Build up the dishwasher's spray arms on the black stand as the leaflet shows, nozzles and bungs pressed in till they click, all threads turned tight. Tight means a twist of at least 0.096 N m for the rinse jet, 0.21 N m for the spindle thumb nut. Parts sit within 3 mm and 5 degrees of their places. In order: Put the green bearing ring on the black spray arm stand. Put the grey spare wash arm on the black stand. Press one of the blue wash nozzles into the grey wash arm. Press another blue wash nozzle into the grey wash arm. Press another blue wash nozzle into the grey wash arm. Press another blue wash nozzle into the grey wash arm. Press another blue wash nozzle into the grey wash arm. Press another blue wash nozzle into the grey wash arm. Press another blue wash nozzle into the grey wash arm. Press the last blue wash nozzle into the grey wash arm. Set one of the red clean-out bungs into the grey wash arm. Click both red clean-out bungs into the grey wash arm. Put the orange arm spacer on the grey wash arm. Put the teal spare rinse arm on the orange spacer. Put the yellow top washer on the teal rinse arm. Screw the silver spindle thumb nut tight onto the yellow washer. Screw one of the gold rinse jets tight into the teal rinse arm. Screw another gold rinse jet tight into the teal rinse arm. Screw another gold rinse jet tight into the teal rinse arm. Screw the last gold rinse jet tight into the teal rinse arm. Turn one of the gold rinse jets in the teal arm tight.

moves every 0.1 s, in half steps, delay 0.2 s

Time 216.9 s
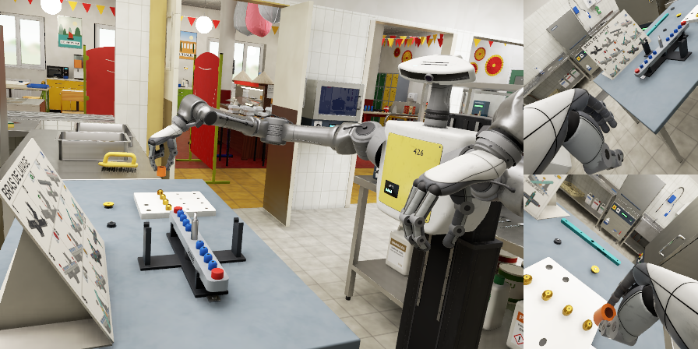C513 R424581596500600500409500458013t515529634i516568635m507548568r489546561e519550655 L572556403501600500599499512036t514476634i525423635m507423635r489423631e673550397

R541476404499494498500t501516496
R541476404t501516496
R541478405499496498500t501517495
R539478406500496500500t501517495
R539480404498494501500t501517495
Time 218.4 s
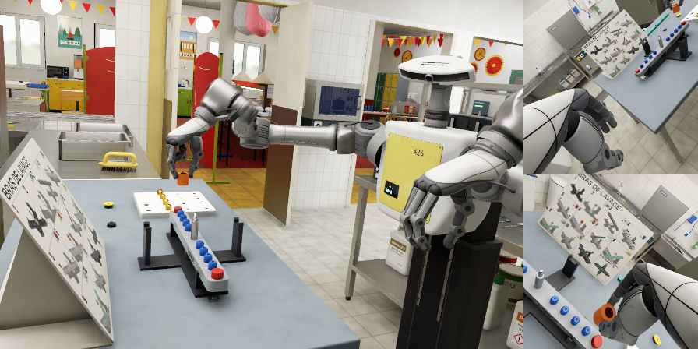C513 R456566515500600500415500448013t515529634i516568635m507548568r489546561e500548609 L572556403500600500599500512036t514476634i525423635m507423635r489423631e673550397

R539490411500496500500t500516496e502488416
R535494418500496500500t500516496e505488423
R529506436t500516495e506494442
R519522459498498501500t500517495e506512464
R509528479t500517495
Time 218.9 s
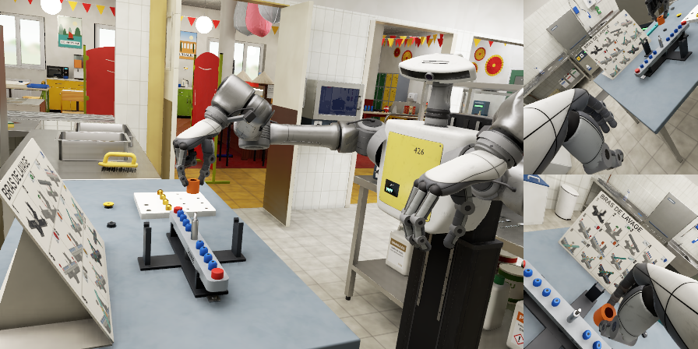C513 R466564489501600501417501445013t515529634i516568635m507548568r489546561e500545586 L572556403500600500599500512036t514476634i525423635m507423635r489423631e673549397

R507530495t500516496
R504522500t500516496i503484495
Rt500517495
Rt500517495
Rt500517495
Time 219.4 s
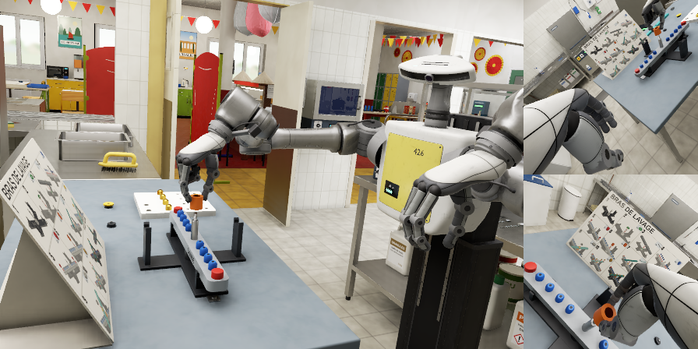C513 R469571482500600500417500444013t515529634i517568635m507548568r489546561e501548581 L572556403500600500599500512036t514476634i525423635m507423635r489423631e673549397

Rt500517496
Rt500516496
Rt500517495
R500498506t500517495
Rt500517495
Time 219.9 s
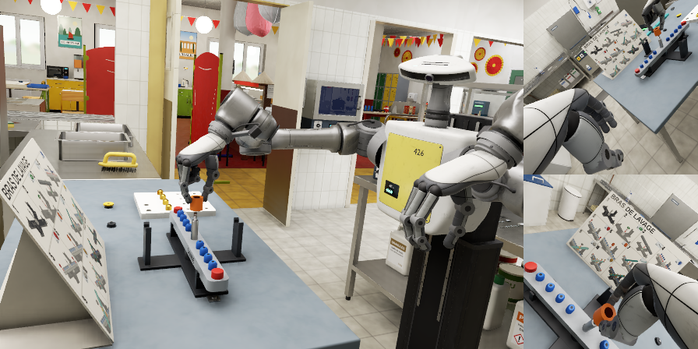C513 R469571482500600500417500444013t515529634i517568635m507548568r489546561e501549581 L572556403500600500599500512036t514476634i525423635m507423635r489423631e673550397

R500498504t500516495
Rt500516495
Rt500516495
Rt500517496
R501508504t500517496
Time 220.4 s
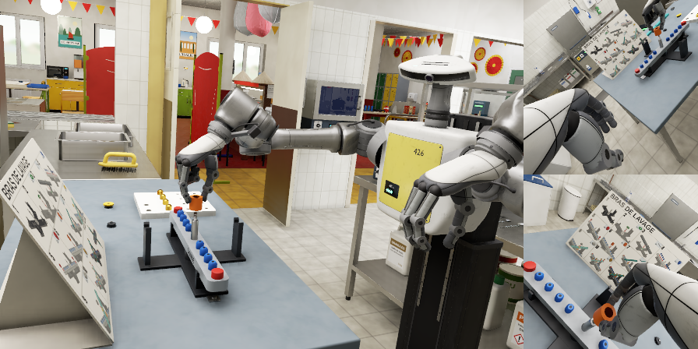C513 R468571483500600500417500444013t515530634i517568635m507548568r489546561e501549582 L572556403500600500599500512036t514476634i525423635m507423635r489423631e673550397

R501520504t500517496
R501528502t500517495
R501532502t500517495
R501536504t500517495
R501540504t500517495
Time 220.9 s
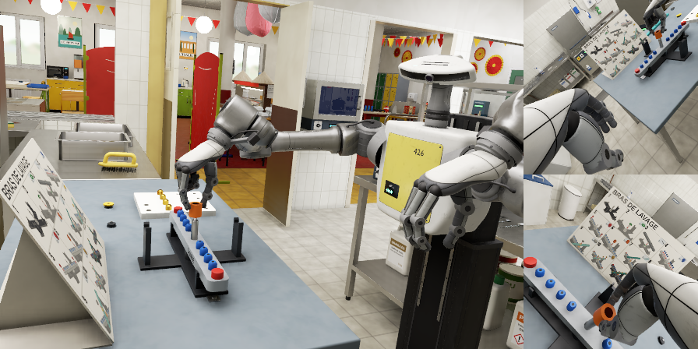C513 R468576483500600500417500444013t515530634i517568635m507548568r489546561e501551582 L572556403500600500599500512036t514476634i525423635m507423635r489423631e673550397

R501540504t500517495
R501540504t500517495
R501532504t500517495
R501520502t500517495
R501510502t500517495
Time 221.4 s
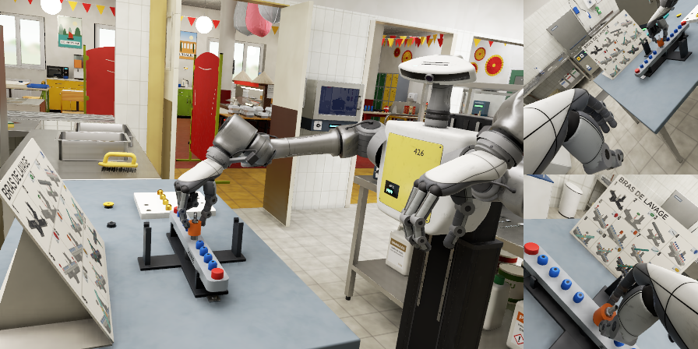C513 R469587483500600500417500444012t515530634i517568635m507548568r489546561e502558583 L572556403500600500599500512036t514476634i525423635m507423635r489423631e673550397

Rt500517495
Rt500517495
Rt500517495
Rt500513496i501487496
Rt500505499i500495499
R501498504500502500500t500500501i500501500
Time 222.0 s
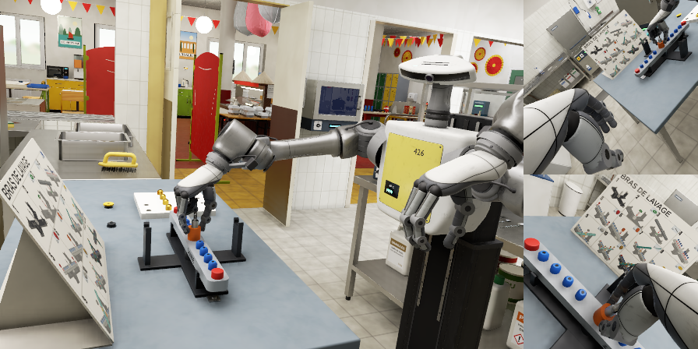C513 R468589483500600500417500444013t515530634i517568635m507548568r489546561e502560584 L572556403500600500599500512036t514476634i525423635m507423635r489423631e673550397

Rt500499500
Ri501501500
R501498502
R501496502t500498500i500502500
R501482502t500496500i500503500
